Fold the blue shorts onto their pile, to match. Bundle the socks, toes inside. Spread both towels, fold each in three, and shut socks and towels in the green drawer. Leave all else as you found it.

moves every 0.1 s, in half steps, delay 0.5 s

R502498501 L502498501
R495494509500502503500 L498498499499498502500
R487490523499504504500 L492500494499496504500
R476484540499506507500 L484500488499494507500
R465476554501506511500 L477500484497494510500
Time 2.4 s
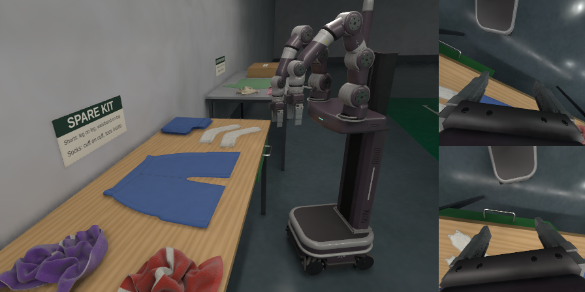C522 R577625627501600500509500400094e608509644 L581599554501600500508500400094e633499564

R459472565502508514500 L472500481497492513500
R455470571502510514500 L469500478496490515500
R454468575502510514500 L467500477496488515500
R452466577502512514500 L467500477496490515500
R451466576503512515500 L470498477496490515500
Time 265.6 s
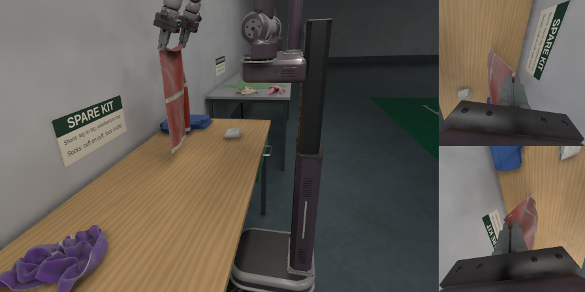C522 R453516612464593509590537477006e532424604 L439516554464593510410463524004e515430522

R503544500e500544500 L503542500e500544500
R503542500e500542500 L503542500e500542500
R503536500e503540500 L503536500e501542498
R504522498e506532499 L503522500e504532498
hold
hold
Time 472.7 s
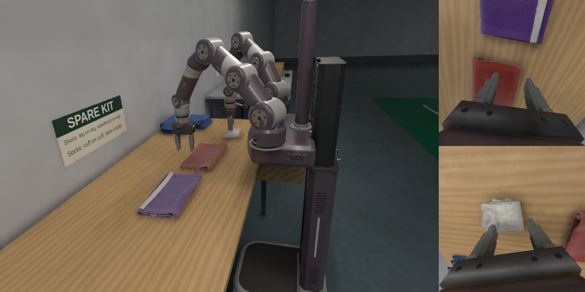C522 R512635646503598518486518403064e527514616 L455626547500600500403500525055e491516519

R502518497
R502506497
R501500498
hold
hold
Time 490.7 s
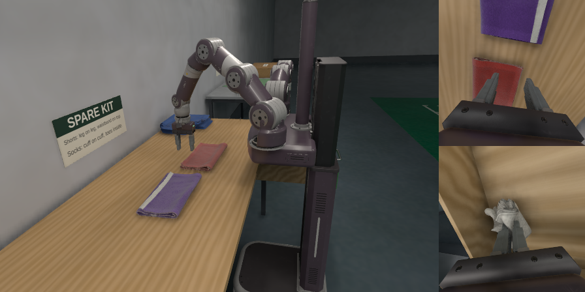C522 R600674680510595528477530407010e588552646 L455626547500600500403500525055e491516519

R495510481514500495500
R495508483511500496500
R497506485511500496500
R497504488510500497500
R497502490
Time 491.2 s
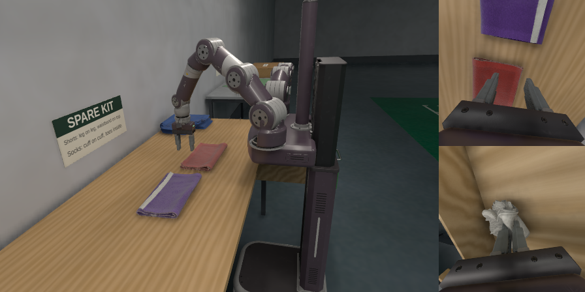C522 R598677675514591539479542412010e589556647 L455626547500600500403500525055e491516519

hold
hold
R501498498
hold
hold
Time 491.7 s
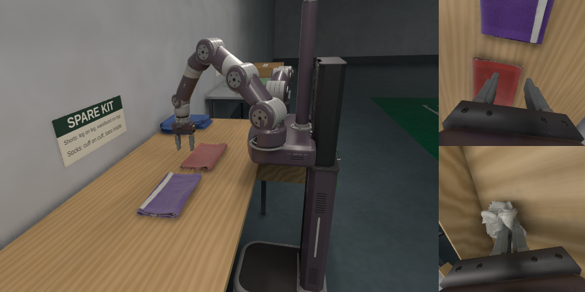C522 R597679672516587547480549415010e589560647 L455626547500600500403500525055e491516519

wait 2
R499498494500500500512
R499496489496500502534
R498492483490500503500
R496488482486500505517
R495484481485500506500
R496480482486502505500
R497478485489500504500
R497476490492500504503
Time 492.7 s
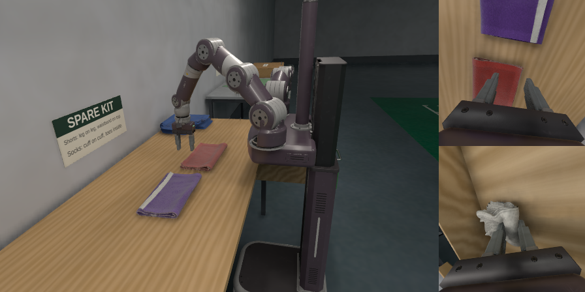C522 R597678670515588545480547414044e589558647 L455626547500600500403500525055e491516519

R499476492493500502500
R497476490493500502500
R498474493493500502500
R500474497492500504500
R500474500492500504500
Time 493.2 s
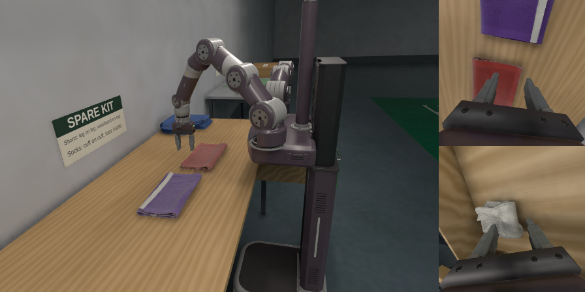C522 R596674666512593534478536409063e589550646 L455626547500600500403500525055e491516519

R501474498493500502500
R501474498493500502500
R501476498493500502497
R500474500493500502500
R500474500493500502500
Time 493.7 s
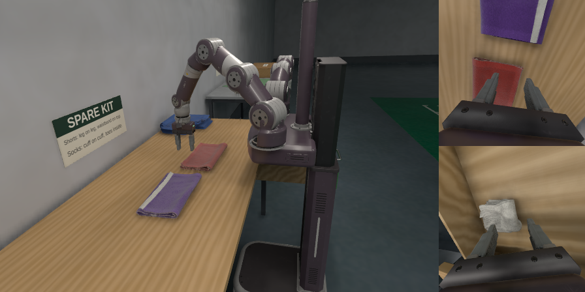C522 R595667665510596527477529407063e588543644 L455626547500600500403500525055e491516519

R500474500493500502500
R501476498492500504500
R501476498493500502500
R501478498493500502500
R501482498
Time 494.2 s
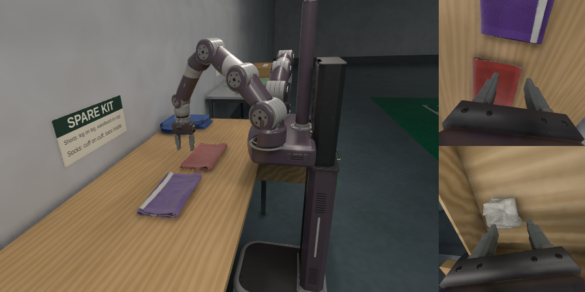C522 R595661665508597521476522405060e587536642 L455626547500600500403500525055e491516519

R501486498497500500500
R501492498499500502500
hold
hold
hold
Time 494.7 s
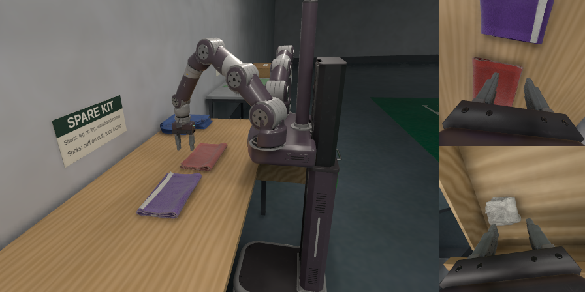C522 R595655665505599515476516404060e586531640 L455626547500600500403500525055e491516519

R496482499497498500500
R492464501493496502500
R489444501490494503500 L500500500
R486432502486492505497
R482424504483488505500 L500500500500498500500
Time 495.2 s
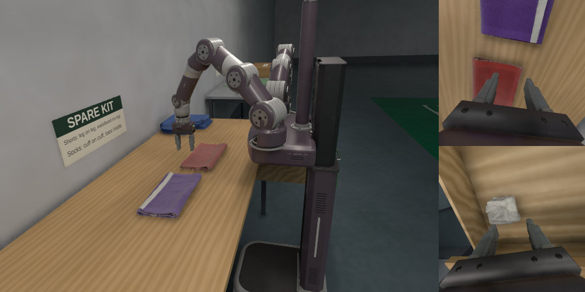C522 R595654665505599514476515404060e586530639 L455626547500600500403500525055e491516519

R473426505485486506500 L500500500
R450446502490480503500 L500500500
R424470499496474502500 L499500502
R413480498499472502500 L499502502
R412480499500470500500 L500502503501500498500
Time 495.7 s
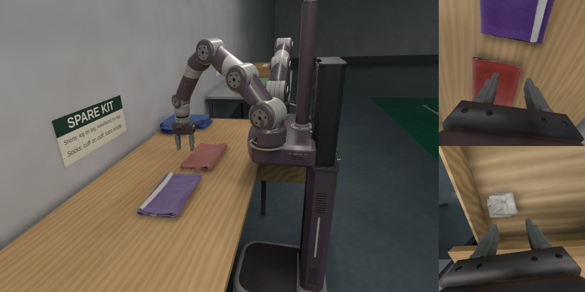C522 R592639666502600504482504402057e582520634 L455626548500600500403500525055e491517519

R412482499500470500500 L500502503
R413482501500472503500
R413482498500472503500 L500500500
R414484493500470503500 L500500503498500499500
R418490479499470502500 L500502503
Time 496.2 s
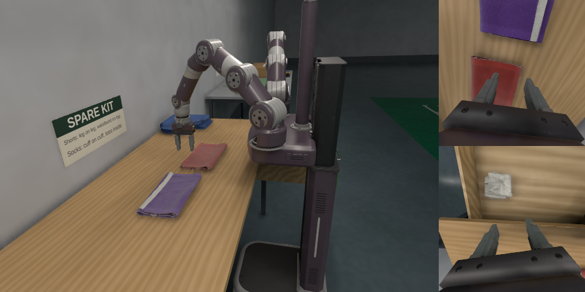C522 R573630666501600500505500400057e569513631 L455627549501600500403501524055e491518520

R420496466499470502500 L502502501501500498500
R421498458502470501500 L500500500
R419498457502470501500 L500500500
R419498457499472502500 L502502501500500500500
R421500458499472502500 L500502503
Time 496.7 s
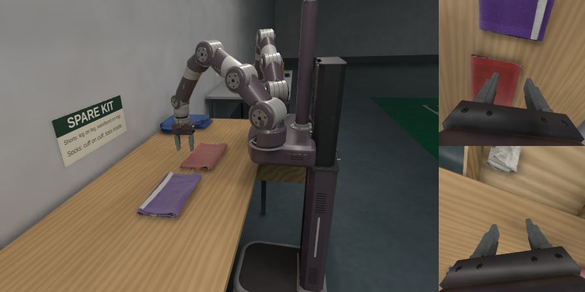C522 R550626665501600500531500405057e555510628 L455628550502600499403502524055e490519521

R422500457499470502500 L500502503
R421498456499470502500 L502502501500500497500
R421498456500470503500 L500502500
R421500456500472503500 L500502500
R423500452499472502500 L502502501
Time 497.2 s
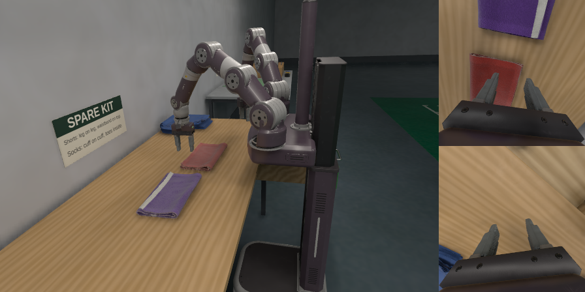C522 R529626654501600500556500417057e542509622 L454628551502600500403502524055e490520521

R427502450497472500500 L500502503
R431504446497472500500 L500504503
R433506440497474500500 L500506503500500497500
R432506437498474499500 L500506503
R434506438498474499500 L500506503
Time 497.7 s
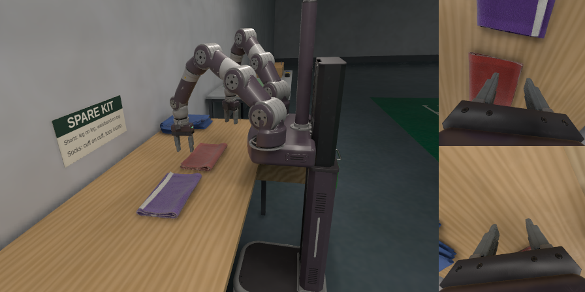C522 R508626643501600501576499435057e530509615 L454629552504600499403504524055e489521522

R434508438498474499500 L500506503500500497500
R434508438497474500500 L502506504
R434506438496474499500 L502506504
R437510441497476498500 L500508503501500498500
R447526448498484496500 L500516503500500497500
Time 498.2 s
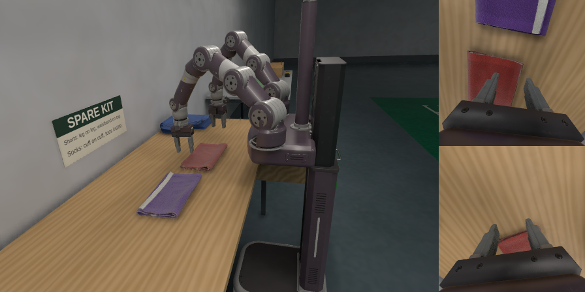C522 R490628628504600500590497456057e518512607 L454631553505600499403505524055e488523523

R458542457497494495500 L502526504498500496500
R469542468497500495500 L501526506498500496500
R479532478 L502518504500500497500
R490516487500500500500 L502506501501500498500
R498502493500500500500
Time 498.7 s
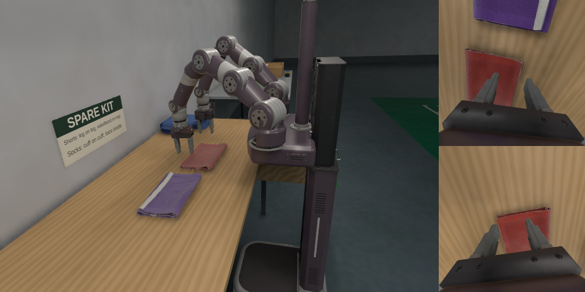C522 R474632613507600499597493476057e506518598 L454634554507600498403508524055e486526525

R502498497
hold
L501500498
R500504500 L501506498
R501510498 L501510498
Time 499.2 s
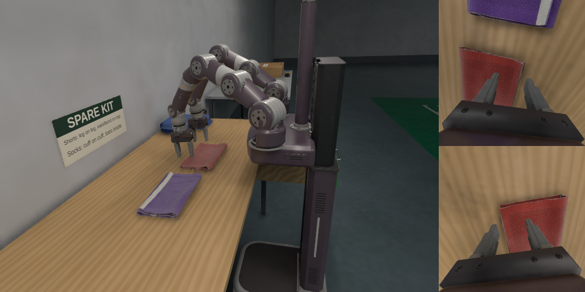C522 R469639608511599498596489476057e500525596 L454639556510599498403510524055e485531526

R501516498 L501516498498500499500
R501520498500500500500 L498522499
R501522498498500499500 L498524499500500497500
R502522497 L501524498
R502518497 L501520498
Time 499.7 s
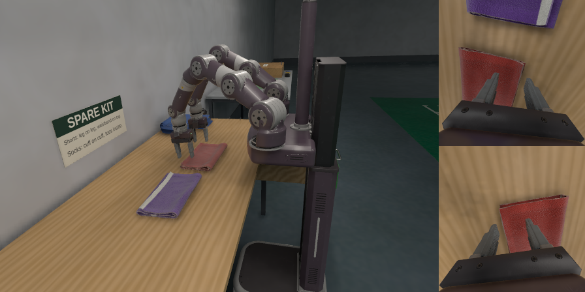C522 R469640609511599497596489476057e499526597 L454640556510599498403510524055e484531527

R502512497 L501512498
R501504498 L501506498
hold
hold
hold
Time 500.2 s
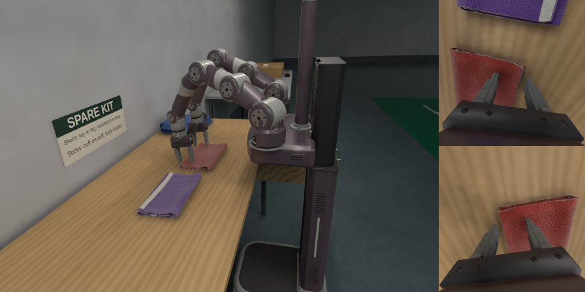C522 R469646608511599497596488476057e497530598 L453646556512599497404512524055e482537528

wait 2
R501502498 L501500498
R503504500 L502504497
R504504498 L502506497
R502504497 L501506498
R502506497 L501504498
R501506498 L502504497
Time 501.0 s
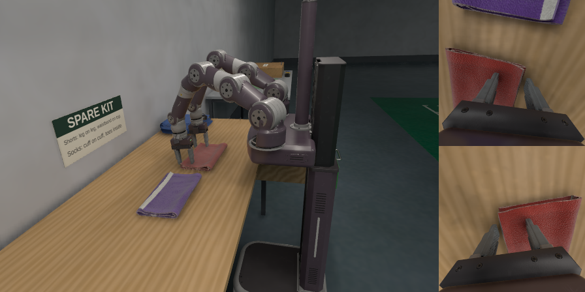C522 R469647608511599497596489476057e497531598 L453647556512599497404512524055e482538528

R503506500 L502506497
R504504498500500500492 L504506498500500500495
R505502497 L505504497
R505502497500500500494 L507504498500500500494
R508502496 L508504496
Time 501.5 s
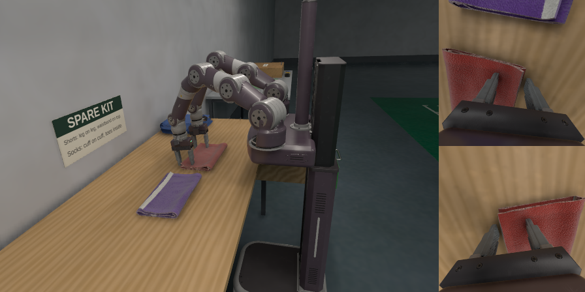C522 R469649608511599497596488476057e496532598 L453649556512599497404512524055e481539529

R508502496500500500495 L508504496500500500494
R511504496 L511504496
R510504497502500501493 L511504496500500500494
R510502497 L511504496
R510504497500500500494 L511504496500500500494
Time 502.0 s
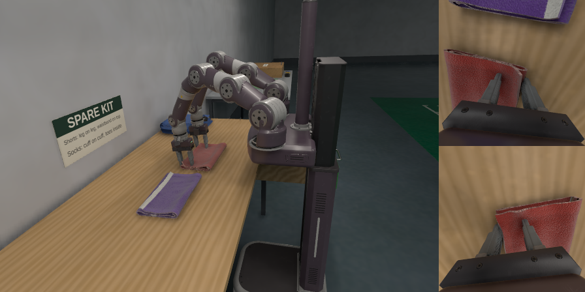C522 R470649608512599497596488476043e496532598 L454650555512599497404512524044e481539529

R511504496 L511504496
R511504496500500500494 L511504496500500500494
R511502496 L511504496
R510504497500500500490 L511504496499500502490
R507504498500500500490 L508504496500500500490
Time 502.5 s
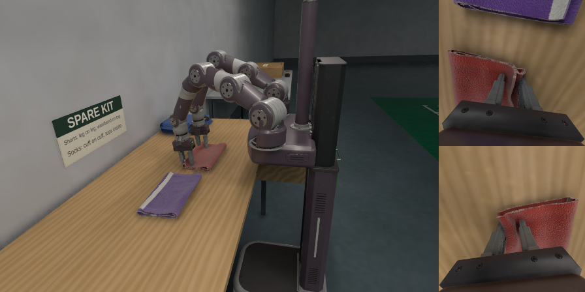C522 R472649608512599497596488476026e496531598 L456649555512599497404513524026e482538529

R507506498500500500493 L504506498500500500494
R507506498500500500493 L504504498500500500494
R504506498500500500495 L502504497500500500495
R504506498498500499495 L502506497500500500495
R504508498498500499495 L502506497500500500495
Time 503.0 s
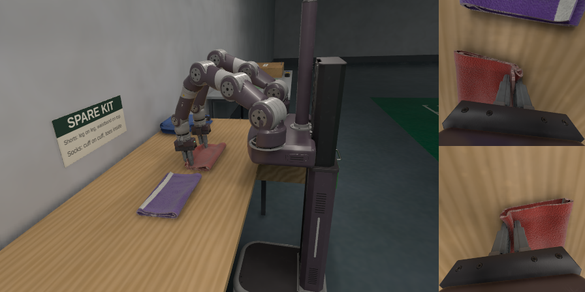C522 R473648607511599497596488476013e497531598 L458649554512599497404512524013e483537529

hold
hold
R502504497 L502500497
R504498498502500501500 L502496497
R504492498 L504490498500500503500
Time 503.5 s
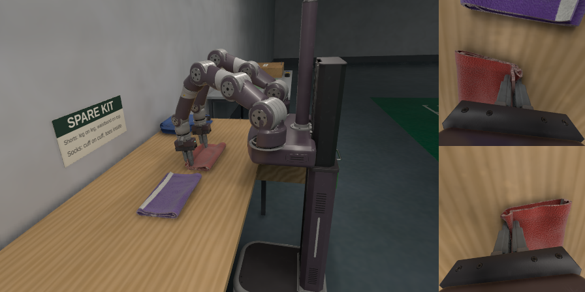C522 R473648607511599497596488476009e497530598 L458649554512599497404512524010e483537529

R504488498 L505484497
R504482498502498501500 L505480497
R505478497500498503500 L505476497502500501500
R505476497500500503500 L507476495502500504500
R507478498502500504500 L508476496
R507478498 L508478496500500503500
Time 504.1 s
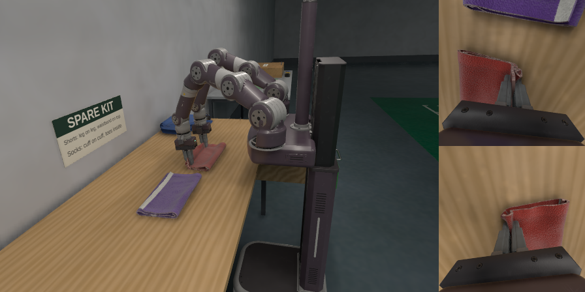C522 R474646607511599497596489476008e498529597 L458647554511599497404511524009e484535528

R507480498500500503500 L507480498500500503500
R505484497 L505484497500500503500
R505490497502500501500 L504488498
L501492498
R501496498 L501496498
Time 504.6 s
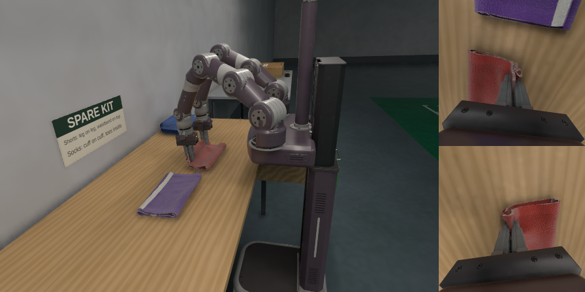C522 R475641607508600498597492476008e501523596 L460641554508600498403508524009e487529527

hold
hold
R506490499 L505492497500500503500
R510482497500500503500 L509482495
R514472495 L515472494500500503500
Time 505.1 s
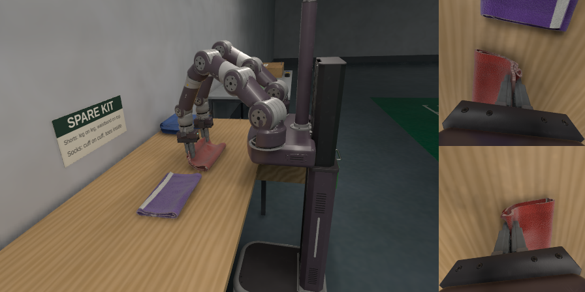C522 R476639607507600499597493476008e503521596 L460639554507600498403507524009e488526526

R517466495500500503500 L518466494500500503500
R518462496499500504500 L521462493501500506500
R519460495499500504500 L521460493
R523460493502500504500 L525460491500500503500
R526462493 L530464491500500503500
R529464492500498503500 L533466490501500506500
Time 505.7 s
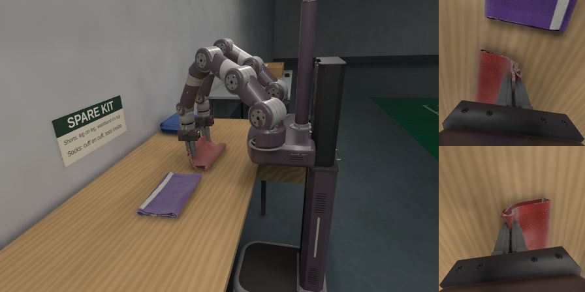C522 R478635606506600499597494476008e507516595 L462635553505600499403506524009e492521525

R529464492500498503500 L533466490
R529466492502500504500 L533466490500500503500
R528466494 L530466491
R525466494 L529468489
R523470493 L527470491
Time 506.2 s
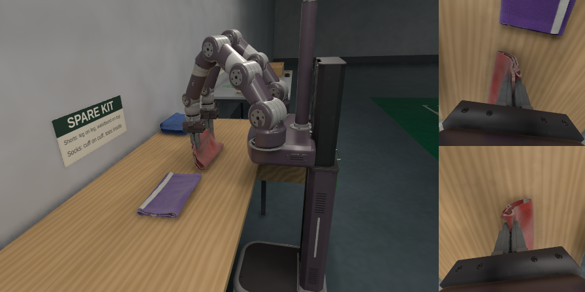C522 R483625605502600499597498476008e516507592 L469625552502600500403502524009e500512521

R519476495 L523476493
R514480495 L518482494
hold
L502496497
hold
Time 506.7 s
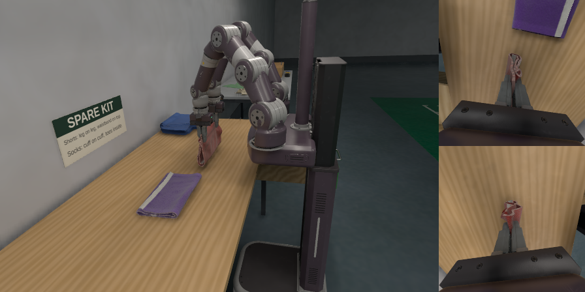C522 R491616603500600500597500476008e526500589 L477616550500600500403500524009e508504516

hold
hold
hold
hold
hold
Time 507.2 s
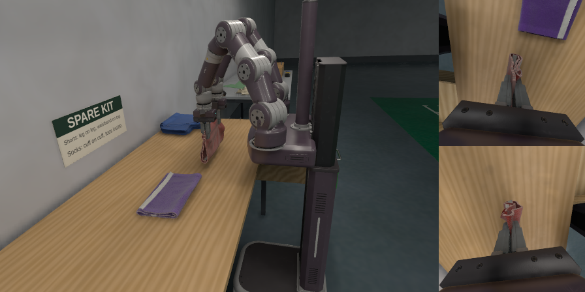C522 R493613603500600500597500476008e528498588 L480613549500600500403500524009e510503515

hold
hold
hold
hold
hold
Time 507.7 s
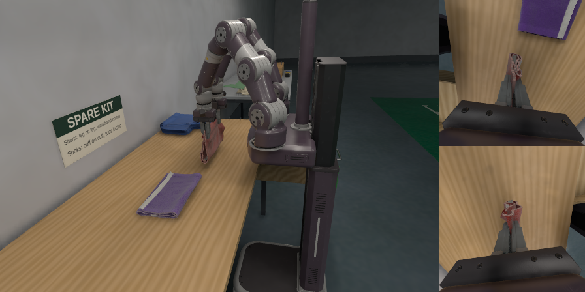C522 R493613603500600500597500476008e528498588 L480613549500600500403500524009e510503515

hold
hold
hold
hold
hold
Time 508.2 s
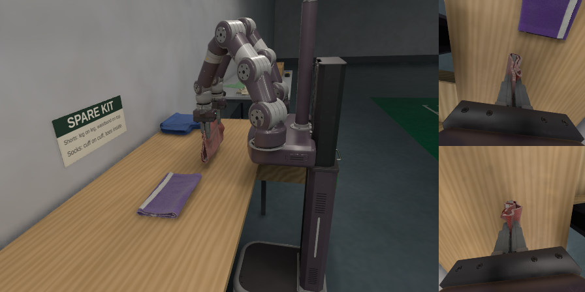C522 R493613603500600500597500476008e528498588 L480613549500600500403500524009e510503515

hold
hold
hold
hold
hold
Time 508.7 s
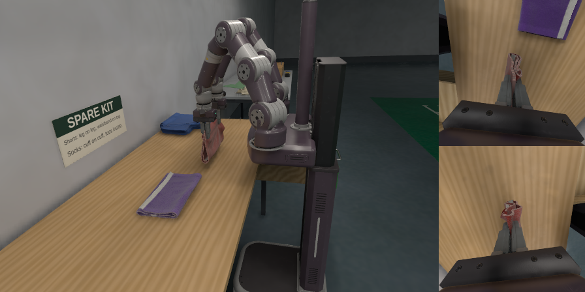C522 R493613603500600500597500476008e528498588 L480613549500600500403500524009e510503515

hold
hold
hold
hold
hold
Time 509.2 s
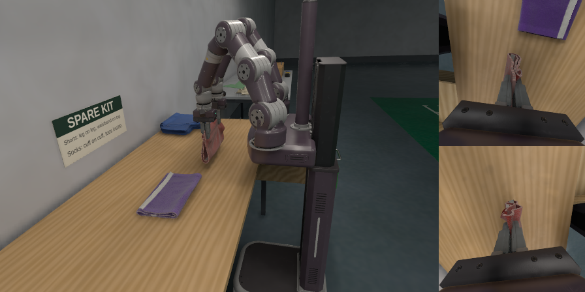C522 R493613603500600500597500476008e528498588 L480613549500600500403500524009e510503515

hold
hold
hold
hold
hold
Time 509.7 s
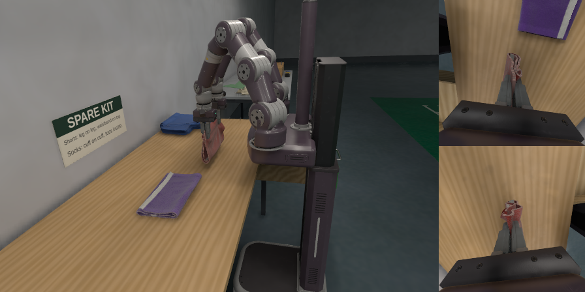C522 R493613603500600500597500476008e528498588 L480613549500600500403500524009e510503515

hold
hold
hold
hold
B495500500
B484500500
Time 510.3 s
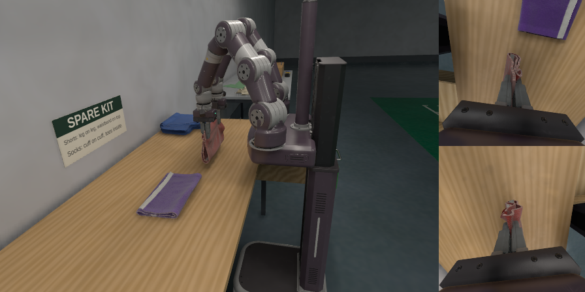C522 R493613603500600500597500476008e528498588 L480613549500600500403500524009e510503515

B471500501
B459500501
R510494497 B450500501
B442499501
B438499501
B436500501
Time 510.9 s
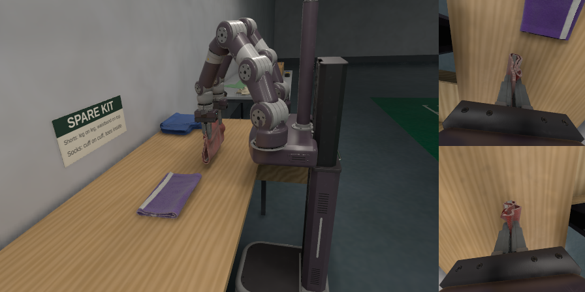C522 R498614601501600499597499476008e535498586 L485613548501600500403501524009e516503513

B437500501
B441499501
B448499501
B457500501
B469500501
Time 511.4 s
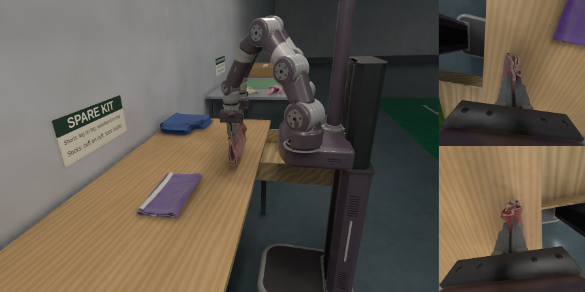C522 R529613593500600500597500476008e564498578 L516613539500600500403500524009e546503505

B481500501
hold
B495496500
B489490500
B480483500
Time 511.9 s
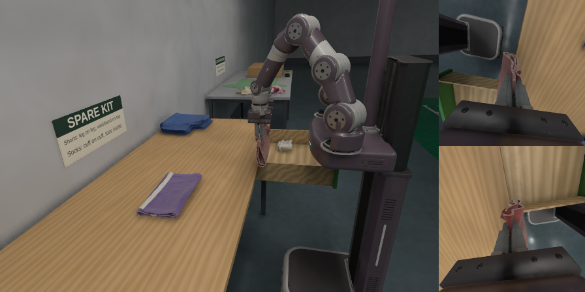C522 R555613586500600500597500477008e589498572 L542613533500600500403500523009e571503499

B472477499
B466471499
B460466500
B456462500
B452460500
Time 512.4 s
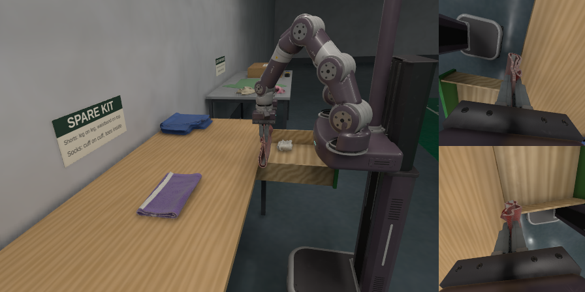C522 R559613588501600500597499477008e596498574 L547613534501600500403501523009e578503501

B450458500
B448456500
B447455499
B448456499
B450458500
